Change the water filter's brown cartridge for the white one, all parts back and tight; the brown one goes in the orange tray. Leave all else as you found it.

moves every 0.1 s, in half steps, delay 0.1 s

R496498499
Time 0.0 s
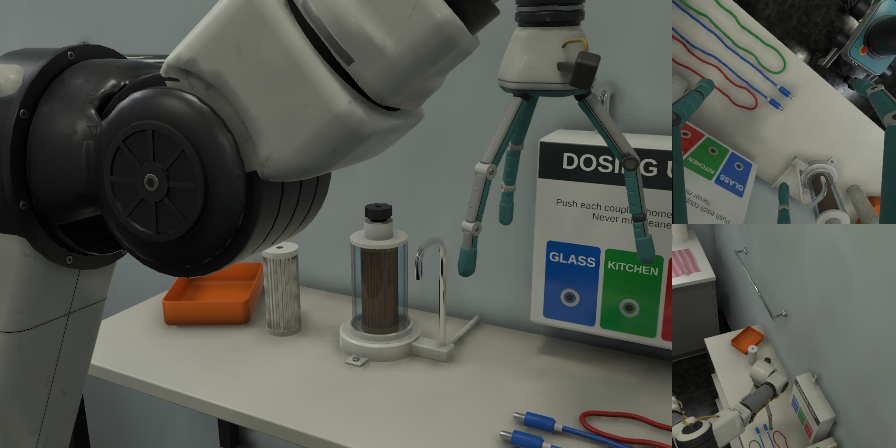C516 R549560425500600500409500541175t500404700i583548700m417548700e554463339

E510500
E535499
E569498
E597498
E608498
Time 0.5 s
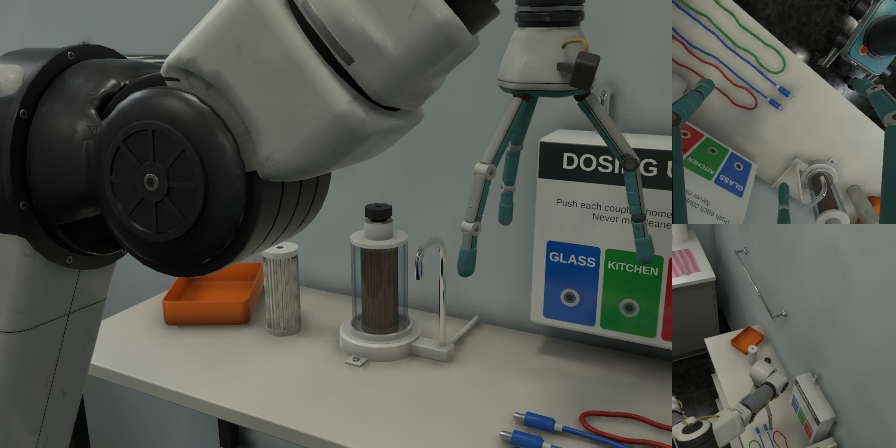C516 R549560425500600500409500541175t500404700i583548700m417548700e554463339

E599498
E571498
hold
hold
hold
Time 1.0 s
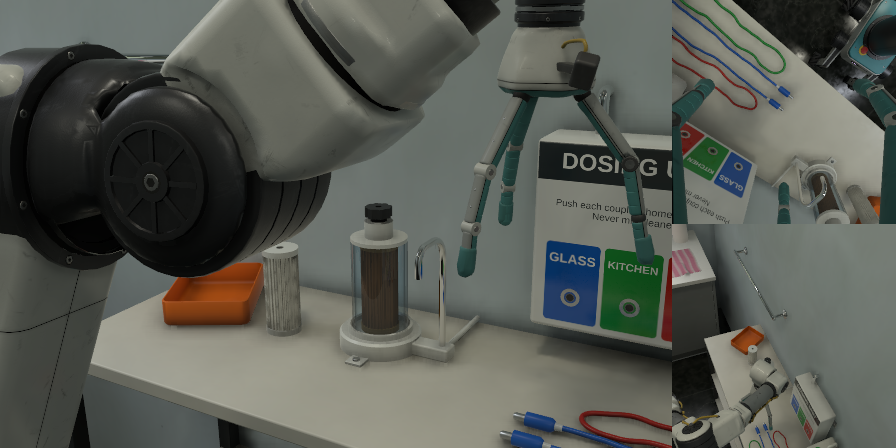C516 R549560425500600500409500541175t500404700i583548700m417548700e554463339

hold
hold
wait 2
B500503500
B502511500
B504523500
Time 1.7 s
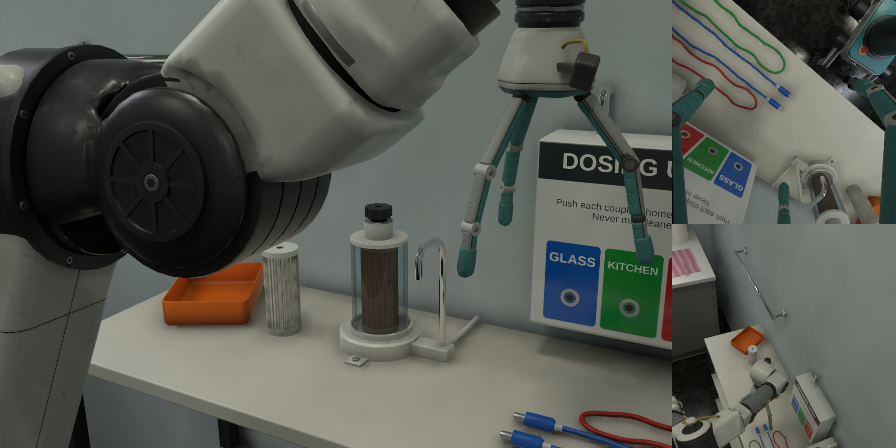C516 R549560425500600500409500541175t500404700i583548700m417548700e554463339

B505536500
B506546500
R486492503 B508554500
B509559500
B510562500
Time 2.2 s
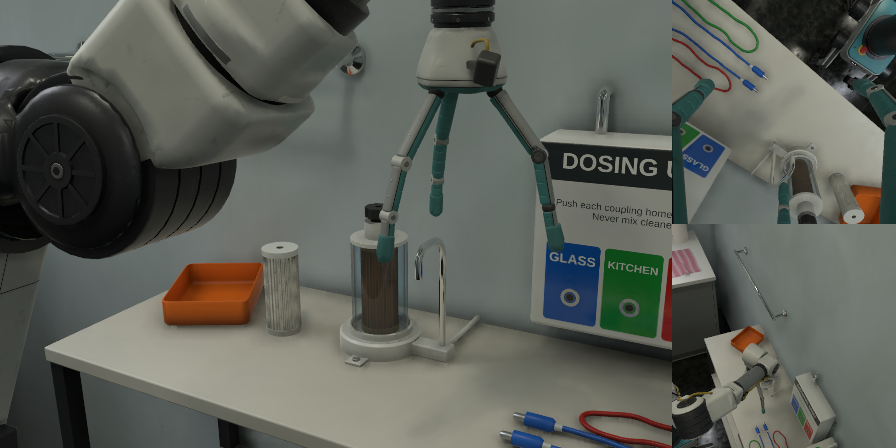C516 R528560438500600500409500541175t500404700i583548700m417548700e536462351

B510564500
B510564500
B509562500
B509558500
B508552500
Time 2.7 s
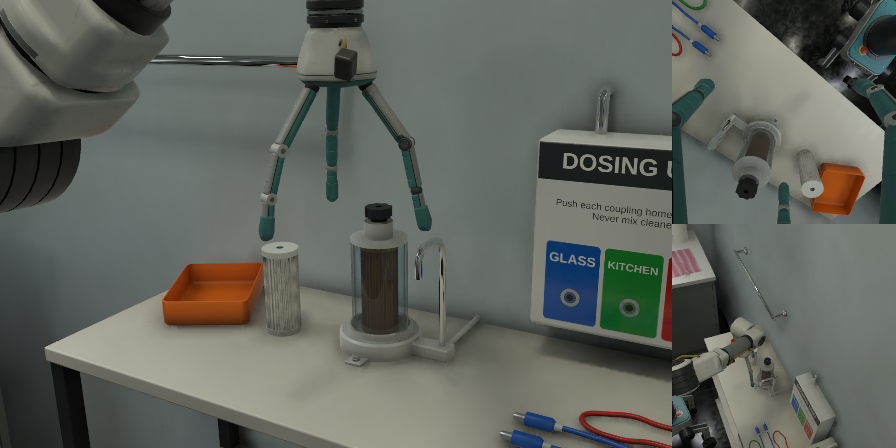C516 R499560457500600500409500541175t500404700i583548700m417548700e508463369

B507544500
B505535500
B503524500
B502512500
hold
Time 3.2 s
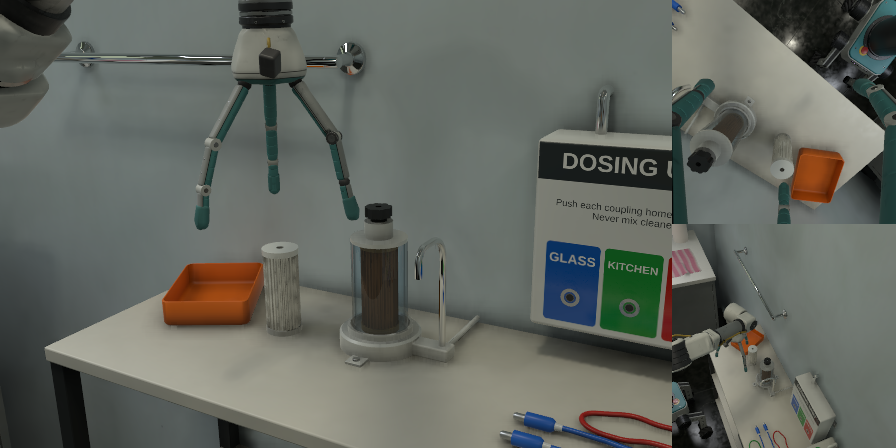C516 R482560467500600500409500541175t500404700i583548700m417548700e490464380

hold
hold
hold
hold
R493494504500502500500 B500500500
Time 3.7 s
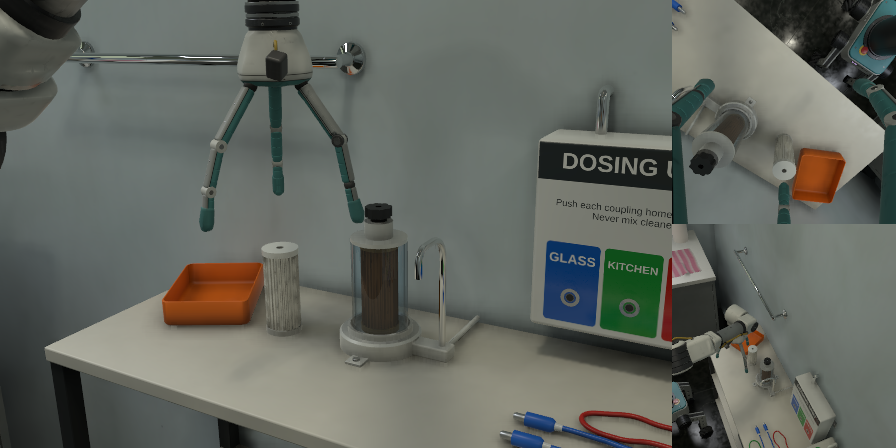C516 R484561467499600500409499541175t500404700i583548700m417548700e489464381

R512494514500516500500t500506500i495497500m505497500
R534492528500532500500t500512500i490494500m510494500
R555492541500546500500t500512500i490494500m510494500
R565488551500556497500t500511500i491495500m509495500
R569488555500562497500t500511500i490495500m510495500e502494555
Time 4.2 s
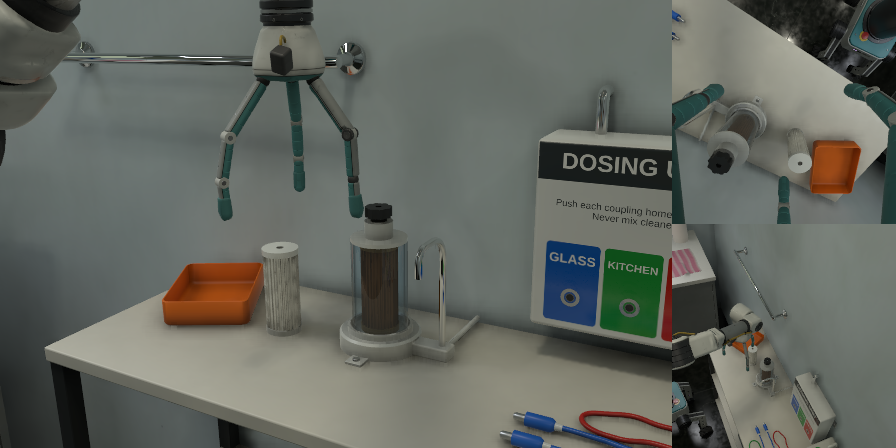C516 R489560471499600500417499556155t500416700i573542700m427542700e488462385

R572488555500564497500t500511500i490495500m510495500e514508555
R572492555501566499500t500511500i491495500m509495500e518514556
R573494557501568499500t500511500i491494500m509494500e515512559
R572498555501570499500t500511500i491494500m509494500e520522558
R568504554501570499500t500511500i490494500m510494500e518524559
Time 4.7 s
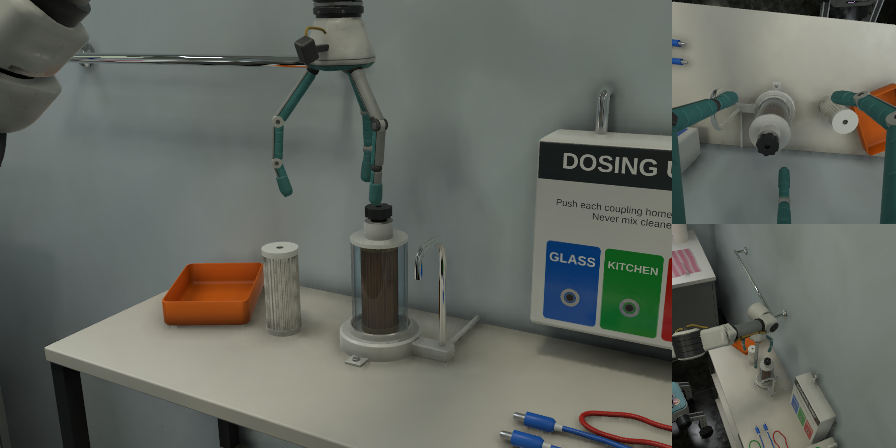C516 R504558483500600500450500587120t500434700i558534700m442534700e490461396

R553516540501560499500t500511500i490494500m510494500
R534526528501546499500t500511500i490494500m510494500
R516532512t500511500i490494500m510494500
R504536504501514499500t500512500i490494500m510494500
R499538501t500512500i490494500m510494500
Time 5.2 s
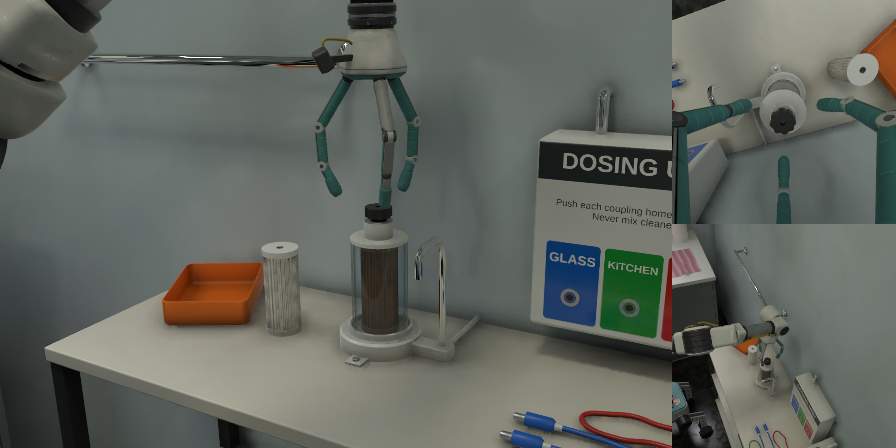C516 R513563490500600500482500598084t500452700i543524700m457524700e492464406

R499536499t500512500i489494500m511494500
R499526499t500505499i493497499m507497499
Rt500521495i474485493m526485493
Rt500502500i497498500m503499500
R496498499t500513498i485491497m515491497
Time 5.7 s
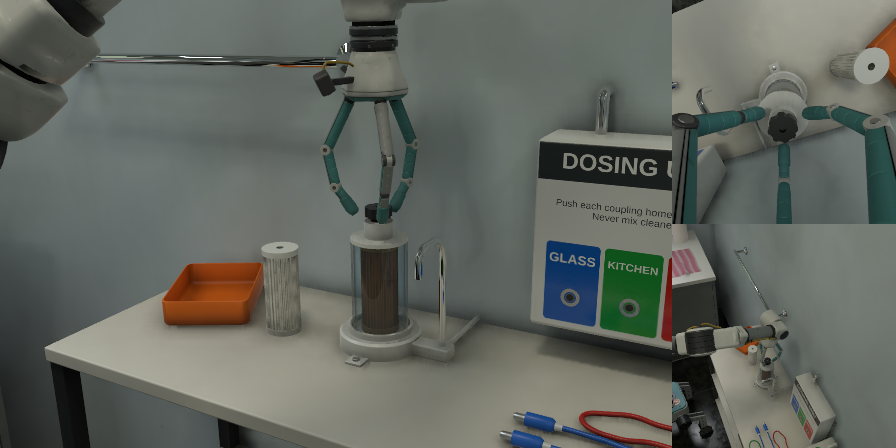C516 R514569490500600500483500599036t500474697i520512696m479512697e493466407

Rt500491503i511506504m490505503
Rt500494501m493504501
Ri511506502m490506502
Ri504502500m497502500
Rt500503500i496498499m502499500
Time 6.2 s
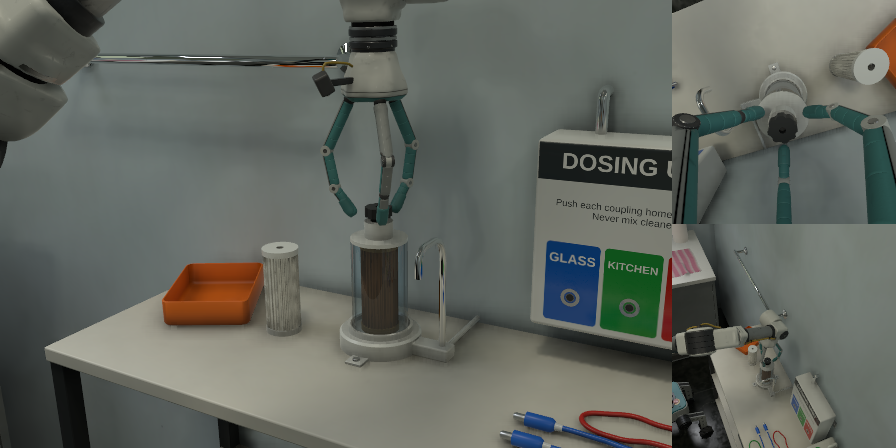C516 R513569490500600500483500599054t500467699i529516700m470517700e493466407

Rt500505500i495498500m504497500
Ri496498500m504498500
Rt500505500i496498500m504498500
R499498501t500505500i496497500m504498500
Rt500505500m504497500
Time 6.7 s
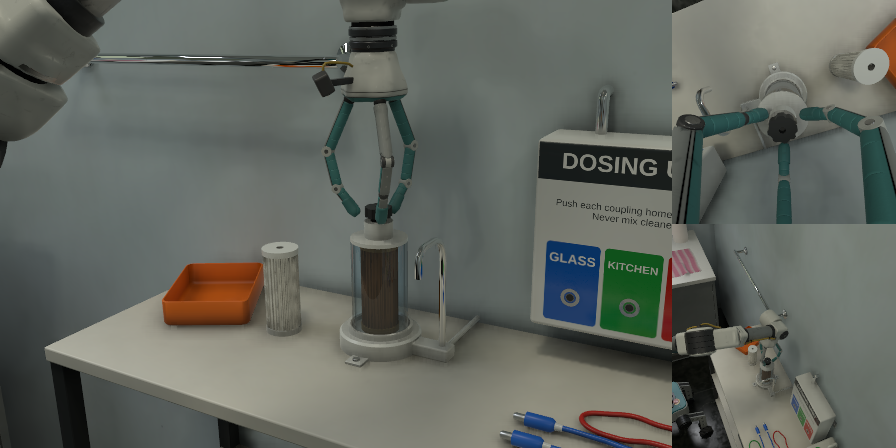C516 R513569490500600500483500599042t500473699i523514699m475515699e493466407

Rt500505500i496498500m504497500
Rt500505500i496498500m504498500
R497496497t500499500i496498500m504498500
Rt500499500i496498500m501500500
Ri496498500
Rt500508498i493496497m508495497
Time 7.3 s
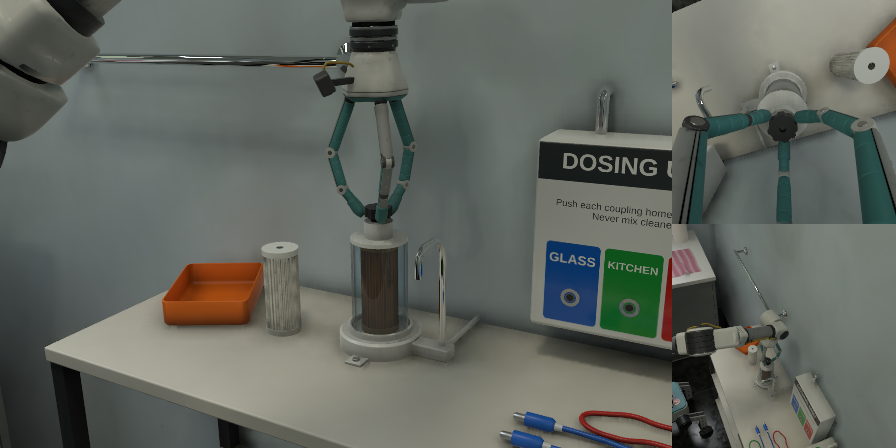C516 R514569490500600500483500599033t500475700i518510700m479512700e493466407

Rt500519494i480489492m521487492
Rt500523492i474485488m528484489
R497496500500496500500t500524492i471483487m531482487
R497496500500484500500
R499496501500470500500
R499496501500458500500
R499496501500448500500
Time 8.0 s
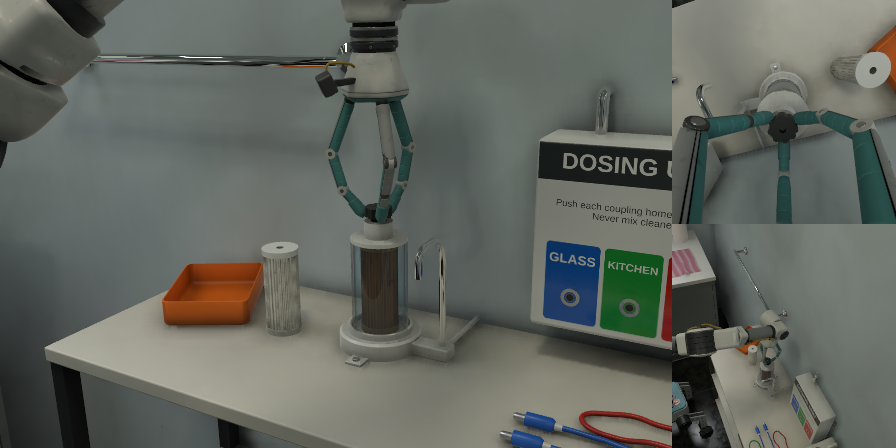C516 R514569490500600500477500597028t500479699i516510699m481511699e493466407

R499496501500422500500t500526491i467481484m534481485
R499496501500394500500t500530489i463479481m538479482e528538488
R497496503500372500500t500533487i459477478m542477479
R497494503500360500500m541477479
R497494503501356499500
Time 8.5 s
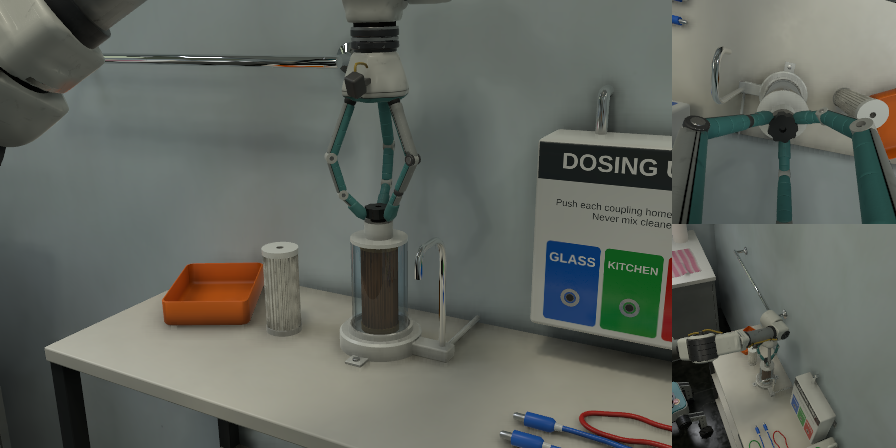C516 R514569490500600500429500570028t500479698i516509699m481511699e497471405

R497494503501354499500
R494494503500356500500e524540490
R494494503500356500500
R494494503500356500500
R494494503500354500500
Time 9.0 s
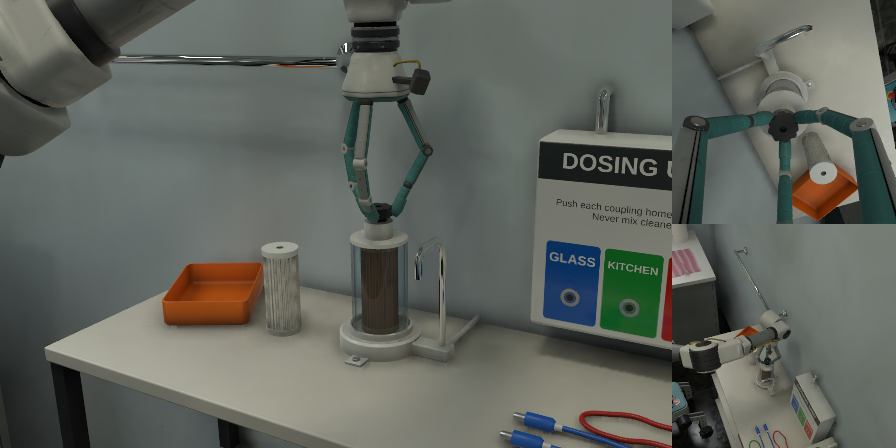C516 R514569489500600500401500489028t500479698i517509699m482512699e501478403

R493494504500354500500
R492494503500354500500
R492492503501354501500e517534494
R493492502501354501500i458478478m539475479e515532493
R492492500501356501500e515534493
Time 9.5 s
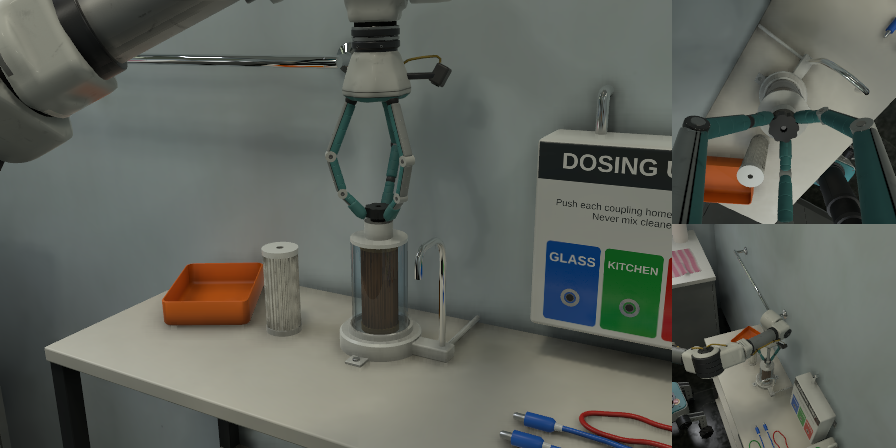C516 R514569490501600499454500411028t500480698i517509699m483512699e503482402

R492492500500356500500e513528496
R492492500500356500500
R492492500500354500500
R492492500500354500500
R492492500500354500500
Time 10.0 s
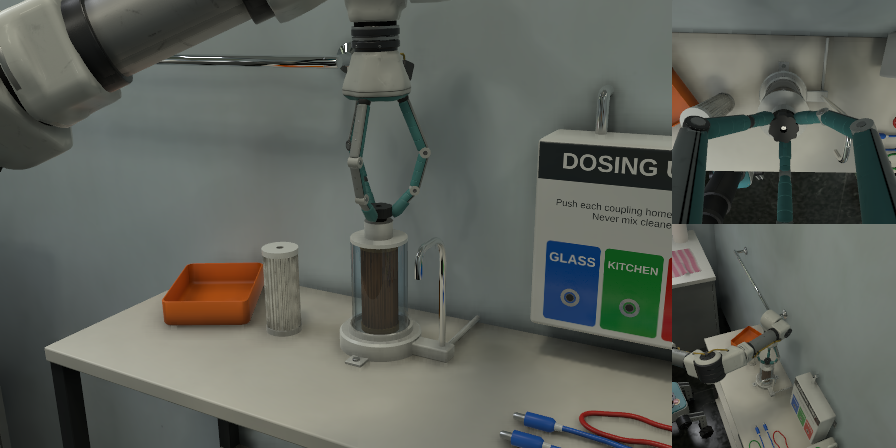C516 R514569490501600500557499418028t500480698i516510699m482512699e506487401

R493492499499354501500e510526498
R493492499499354501500t501531488i458477477m541475479
R494492497499356501500
R494492497499356501500
R494492497500356500500
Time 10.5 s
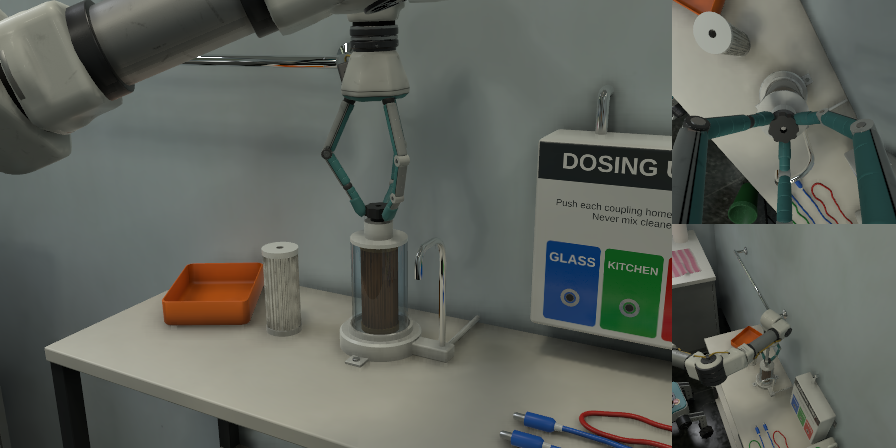C516 R514569490501600500600499493028t500480698i516511699m481512699e507490401

R494490497500362500500
R497490497500400500500
R497492497499442501500m543477478e506516500
Re504512501
hold
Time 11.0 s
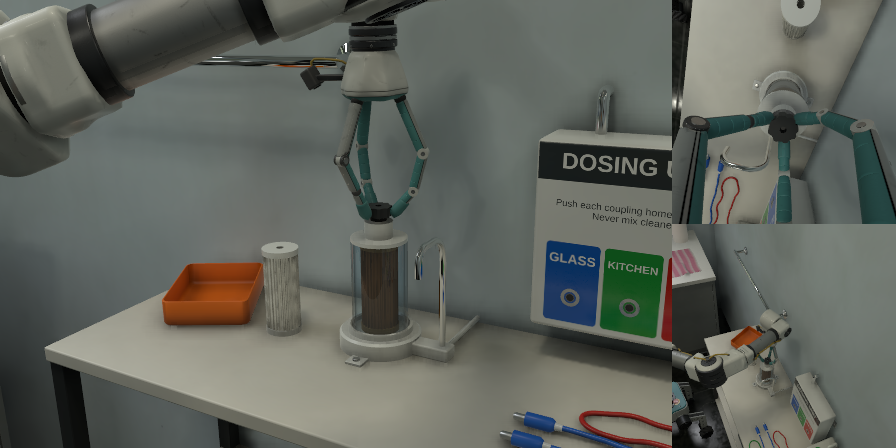C516 R514568490501600500567500574028t500480698i515511699m481512699e508492401

hold
hold
Rt500524492i468482485m533482486
Rt500508498i489494497m512494497
R497494500t500499500i501500500m499500500
R497494500500508500500t500499500i501501500m499501500
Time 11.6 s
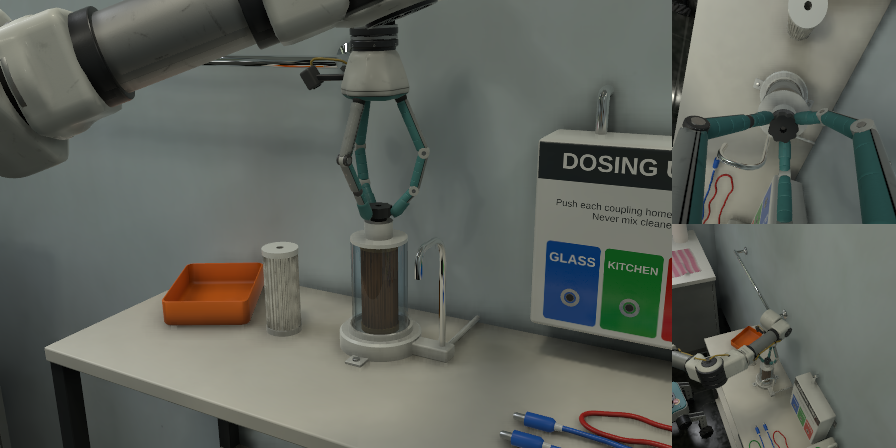C516 R514568490500600500565500576029t500479698i516511699m481512699e508493401

R496496499500546500500t500499499i501501499m499501499
R496496499501588499500t500499499i501501499m499501499
R496498499501622499500t500495500i505503500m496502500
R497498497500640500500t500493501i507504500m495501500e497492500
R497498497500646500500t500496501
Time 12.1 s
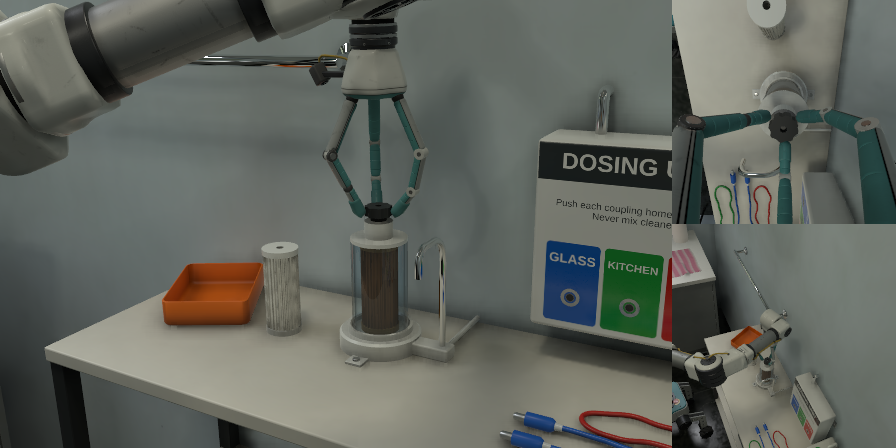C516 R514568490501600500592500539039t500474698i521513699m477515699e507491401

R499498499500648500500i503501500m498500500
R499498499501648499500e497492500
R497496500501650499500t500500501
R496496499501650499500t500499501
R496496499500650500500
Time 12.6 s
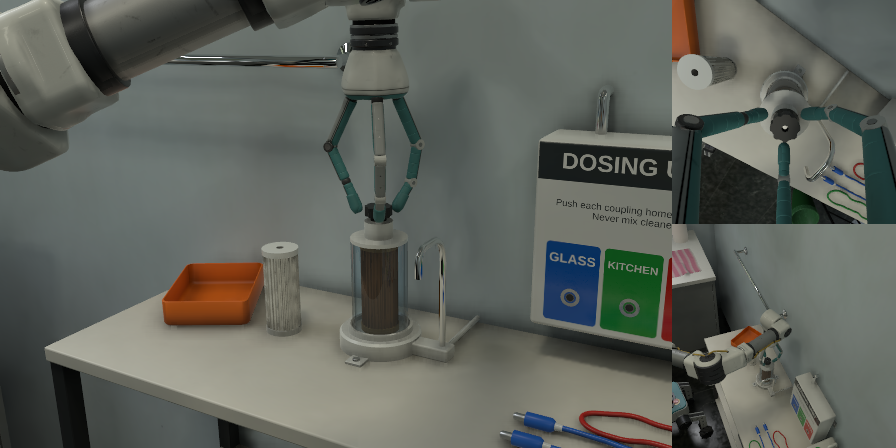C516 R514568490500600500582500442046t500471699i525515699m474515699e506489401

R496498499500650500500e494488503
R499498499500648500500
R499498499501648499500
R497496497501648499500
R496496499501650499500e492482503
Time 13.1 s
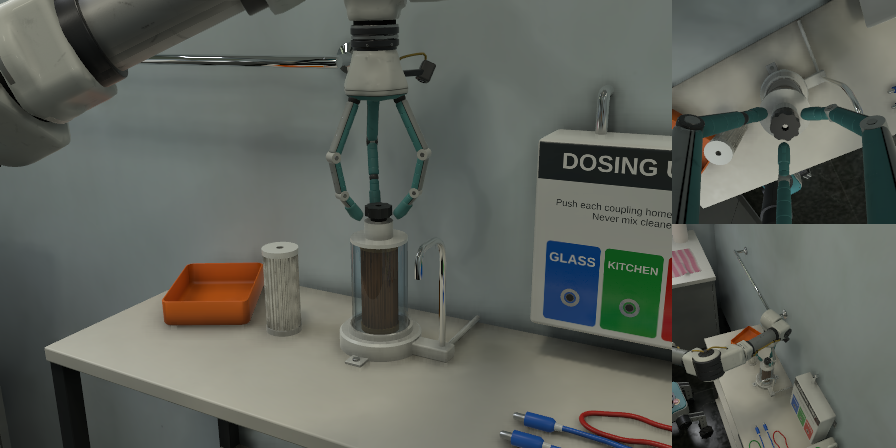C516 R514568490500600500504500400046t500471700i525515699m474515699e505485402

R496496499500650500500
R497496500500650500500
R497498500500650500500e490482507
R497496497500648500500
R499496499501648499500
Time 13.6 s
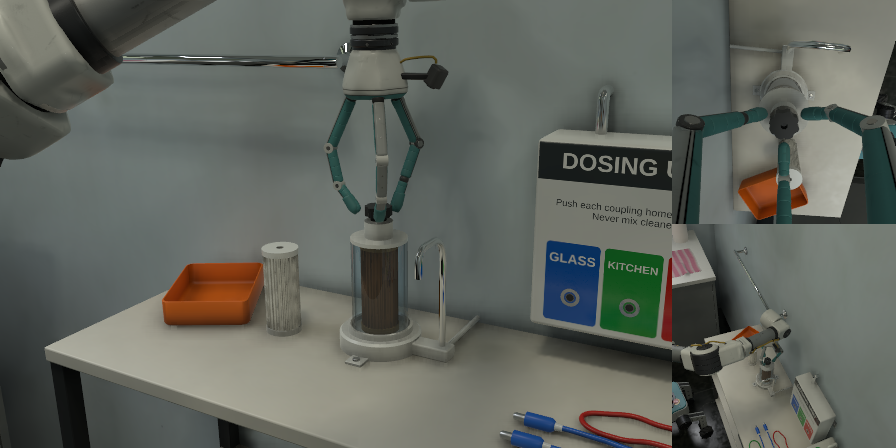C516 R514568490500600500411500454046t500471700i525515699m474515699e502480402

R497496497500648500500
R496498499500650500500
R496496499500650500500e483474512
R497498500500650500500
R497496500500648500500
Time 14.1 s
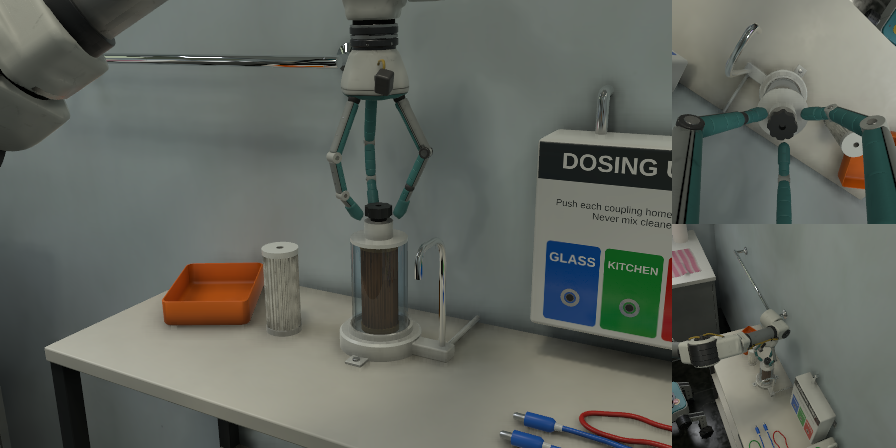C516 R514568490500600500414500552046t500471700i525515699m474515699e498473404

R499498499500642500500
R497496497500604500500
hold
hold
hold
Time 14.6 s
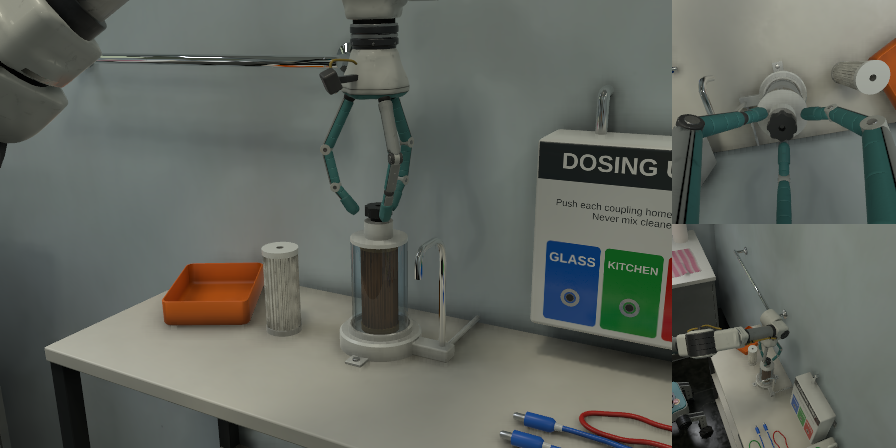C516 R514568490500600500472500596046t500471700i525515699m474515699e494467407

R497498500
hold
Rt500503500i499499501m502499501
R497500500t500506500i497498501m504498501
R497502497m504498500
Rt500506500i495497500m505497500
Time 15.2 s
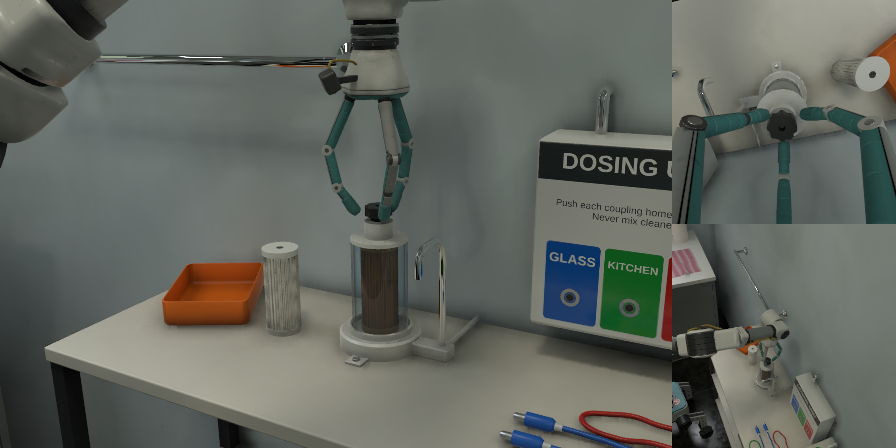C516 R514568490500600500474500596040t500475700i524514700m477514700e494467407

Rt500501500i495497500m505497500
R497498500i495497500m505497500
R497498500501494499500i495497500m501499500
R497498500500454500500i495497499m500500499
R496498499500410500500t500510497i490495496m511494496e527534490
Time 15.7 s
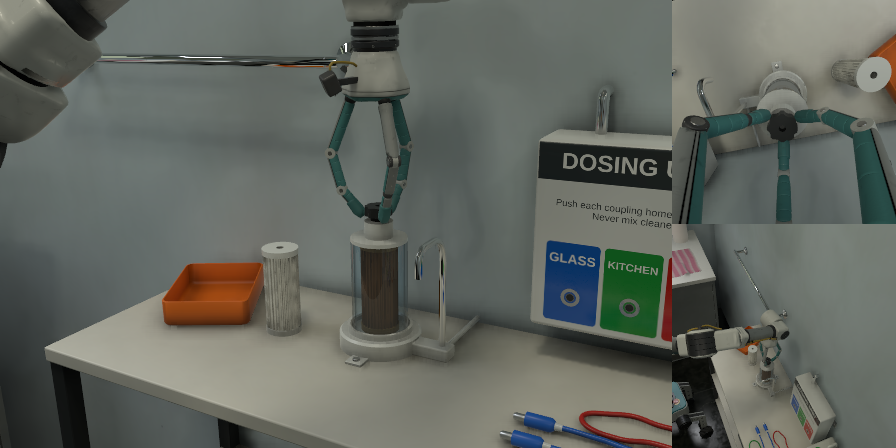C516 R514569490500600500472500596033t500475700i518510700m480511700e494467407

R499498499499374499500t500517495i483490493m520489493
R499496499500358500500t500518494i483488492m523488492
R497496500500352500500i483487493m521489493
R497496500500350500500t500518495i481486492m521488492e527544487
R497494500500348500500t500516496i482487493m520488493
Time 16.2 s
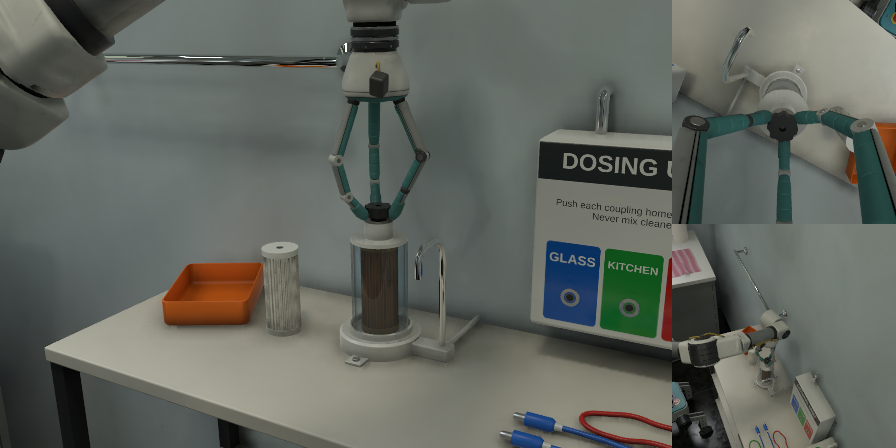C516 R514569490500600500409500541029t500478699i517510699m482511699e498473404

R497494500500348500500t500519494i478486491m521486491
R496494501500348500500t500521493i475485489m524485490
R496494501501348499500t500523493i473483488m527483489
R496494501501348499500e518536493
R496494501500348500500t500522493
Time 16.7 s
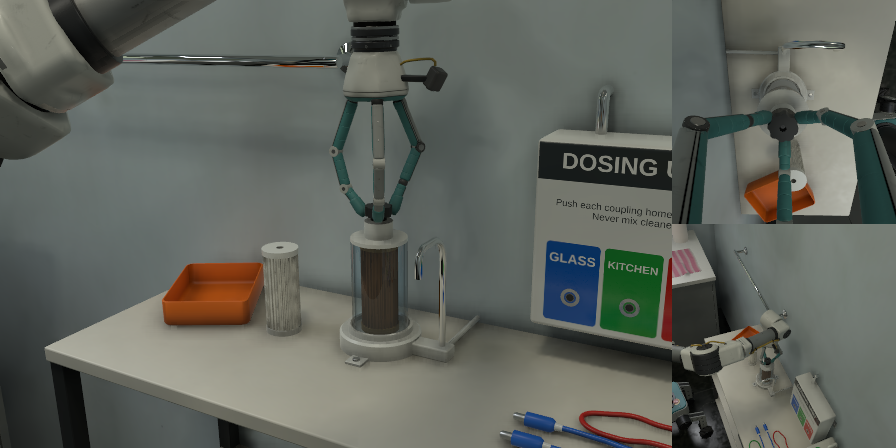C516 R514569490500600499418500442028t500478699i517510699m483511699e502480403

R494494503500348500500
R494494503500348500500
R494494503501348501500
R494494503501348501500e513528498
R493494502500348500500
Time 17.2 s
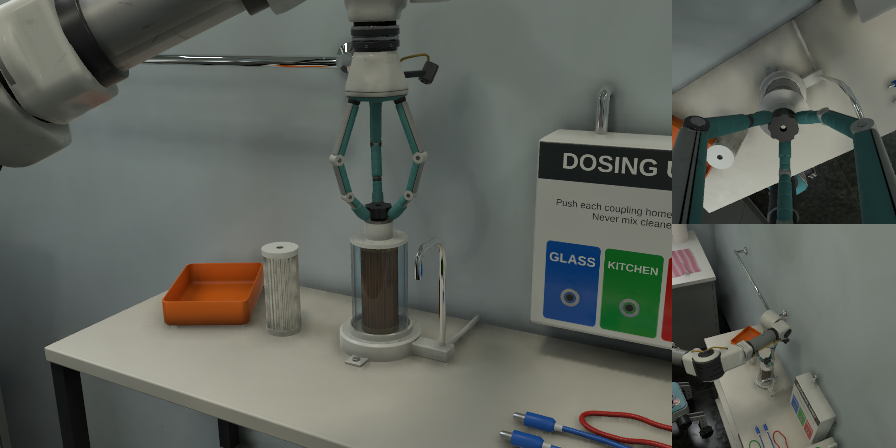C516 R514569490500600500508499400028t500479699i517511699m483511699e504485402

R493492502500348500500i473482488m527481488
R493492502500348500500
R493492502500348500500e510524498
R492492500501348501500e510524498
R492492500500348500500e511528497
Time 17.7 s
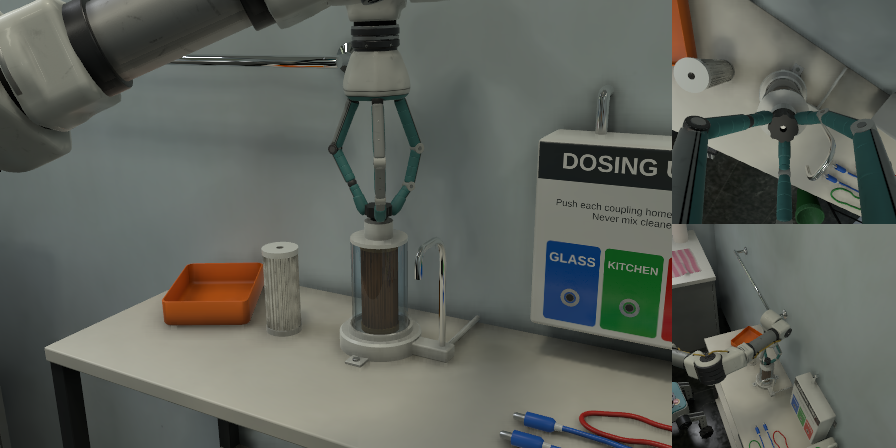C516 R514568490501600500585499447028t500479699i516511699m482511699e506488401

R492492500499348501500
R492492500499346501500i474481487m527482488
R493492499499348501500
R493492499500354500500
R493492499500394500500
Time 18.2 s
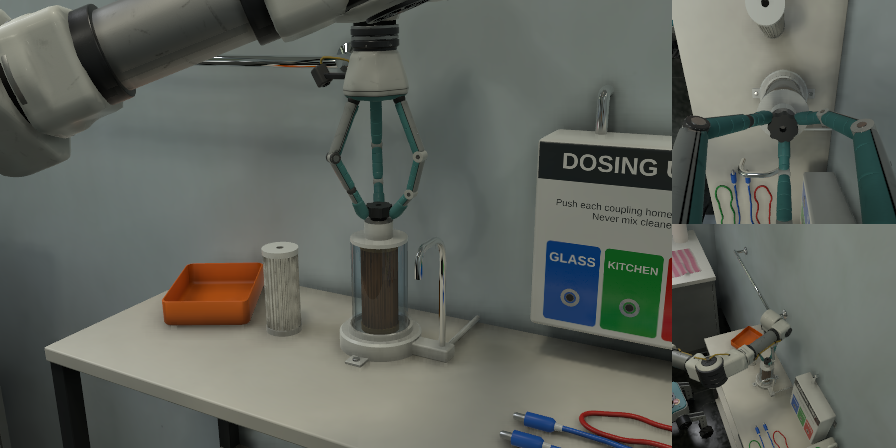C516 R514568490501600500583500556028t500478699i516511699m482511699e507492401

R493492499500438500500
hold
hold
Ri475480488m528483488
hold
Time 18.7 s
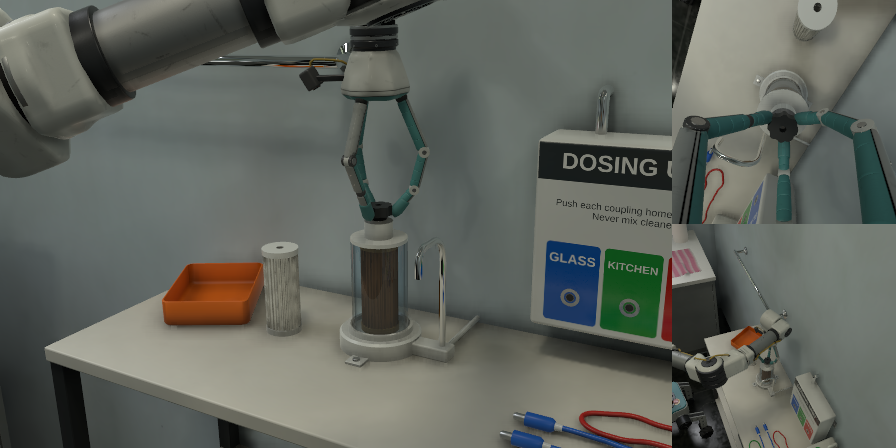C516 R514568490501600500557500582028t500478699i516511699m482511699e508492401

Rt500516495i481485492m522487492
Rt500505499i493495498m507495498
R496494499t500499500i500501500m499500500
Rt500499500i501501500m499500500
R496496499500508500500t500498500i502501500m499500500
R496498499500546500500t500498500m499500500e503508500
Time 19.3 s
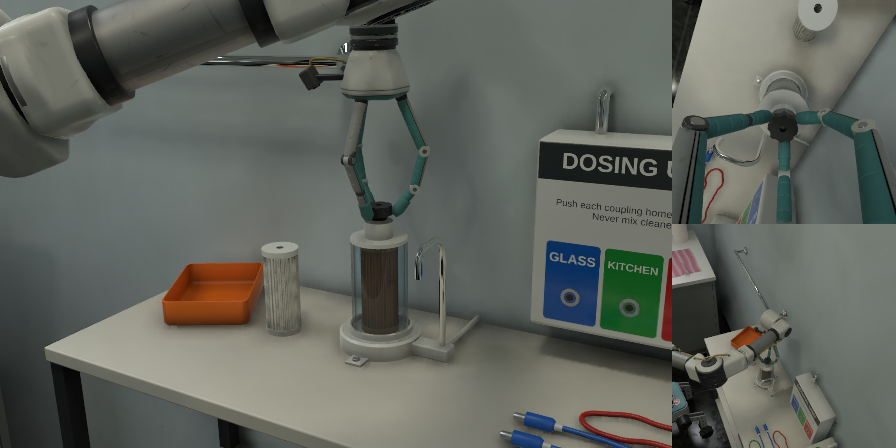C516 R514568490501600500557500582033t500477699i517512700m480512700e508492401

R496498499500592500500t500494500i506503500m495502500
R497498497500626500500t500496500i506502500m495503499
R499496499500644500500t500497500i506502500
R497496500501648499500m499501499
R497498500501652499500e497492500
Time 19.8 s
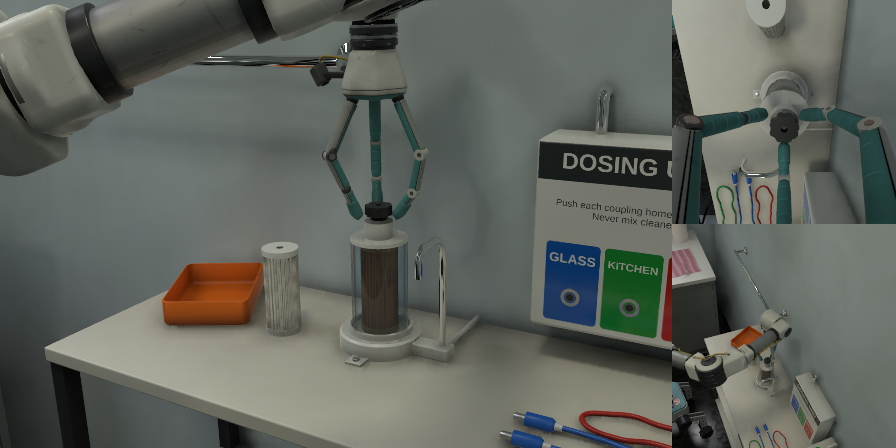C516 R514568490500600500588500547044t500471699i523515700m475515700e507491401

R496498499501652499500
R496498499501652501500
R496496499501652501500
R499496499500652500500e496490501
R499496499501652499500
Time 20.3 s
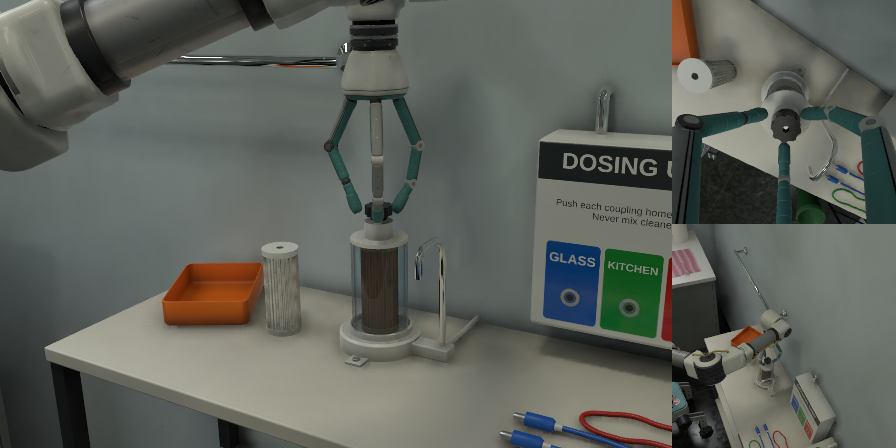C516 R514568490500600500579500439046t500471699i525515700m474515699e506488401

R499498499501652499500
R496498499501650499500
R496496499500650500500e493484504
R496496499500652500500
R499496499500652500500
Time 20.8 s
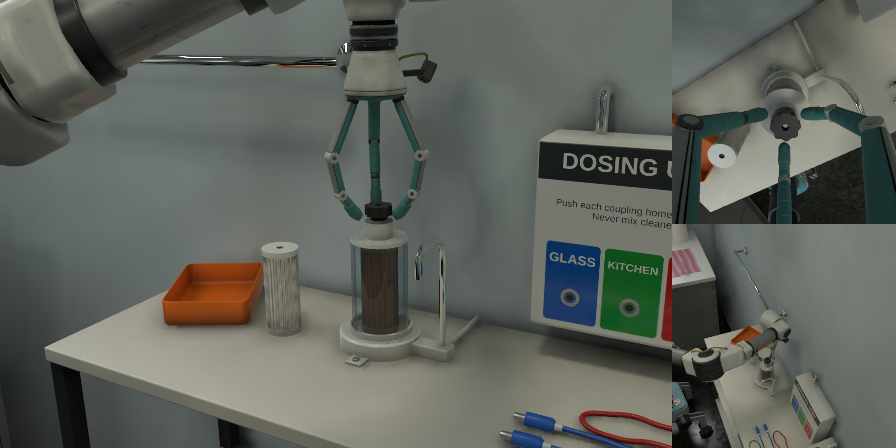C516 R514568490500600500488500401046t500471699i525515700m474515699e504484401

R499498499500652500500
R497496500500652500500e490482507
R496496499500652500500
R496498499500652500500
R497496497500652500500
